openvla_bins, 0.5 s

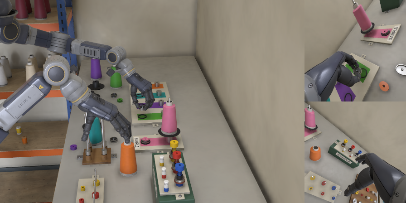R -130 98 1255, 1 91 42, 100 -4 6, 96, tips 15 -12 123, 21 106 124, 4 106 125, -13 107 122, -28 104 102. L -42 19 1874, 5 92 40, -90 -13 42, 23, tips 15 -27 124, 24 -65 125, 6 -65 125, -10 -42 56, -22 -42 51. Base. Camera 1693, -1 -91 -41

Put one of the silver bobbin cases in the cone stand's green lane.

128 128 128 128 128 128 255 128 128 128 128 128 128 128 128 128 128 128 128 128 128 128 128 145 134 128 128 128 20 128 128 128 128 128 128 128 128 128 128 128 128 128 128 128 128 128 128
